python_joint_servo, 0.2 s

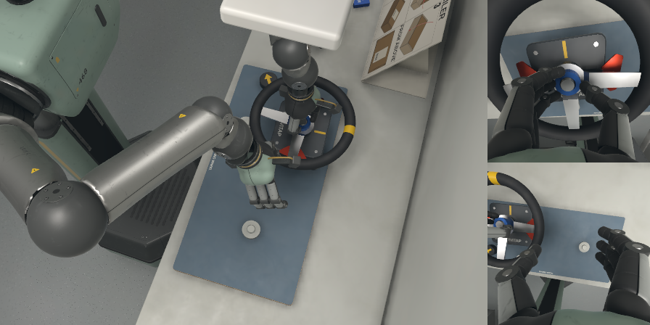R joints 122 26 -123 114 -55 1 -108, 560 -93 267, 33 10 -94, 24 -97 -2, 89, tips 0 -54 145, 23 53 147, 0 52 147, -23 53 147. L joints 109 18 -128 95 -57 11 -113, 567 120 156, 8 3 -100, -15 -99 -4, 37, tips 0 27 144, 23 -15 144, 0 -28 146, -23 -19 146. Torso joints 816. Base. Camera 657 -436 1283, -16 33 -93, 94 32 -5
right.servo_j([2.138, 0.450, -2.140, 1.986, -0.965, 0.010, -1.885])
right.gripper.move(0.089)
right.move_thumb(0.000, -0.054, 0.145)
right.move_index(0.023, 0.053, 0.147)
right.move_middle(0.000, 0.052, 0.147)
right.move_ring(-0.023, 0.053, 0.147)
left.servo_j([1.910, 0.306, -2.237, 1.656, -0.997, 0.190, -1.974])
left.gripper.move(0.037)
left.move_thumb(0.000, 0.027, 0.144)
left.move_index(0.023, -0.015, 0.144)
left.move_middle(0.000, -0.028, 0.146)
left.move_ring(-0.023, -0.019, 0.146)
torso.move(0.816)
base.move(0.000, 0.000, 0.000)

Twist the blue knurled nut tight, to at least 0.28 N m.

right.servo_j([2.139, 0.449, -2.140, 1.984, -0.966, 0.013, -1.884])
right.move_index(0.023, 0.052, 0.146)
left.servo_j([1.927, 0.332, -2.269, 1.685, -0.935, 0.191, -2.414])
left.gripper.move(0.022)
left.move_thumb(0.000, 0.008, 0.138)
left.move_index(0.023, -0.014, 0.144)
left.move_middle(0.000, -0.014, 0.143)
left.move_ring(-0.023, -0.013, 0.144)
torso.move(0.815)
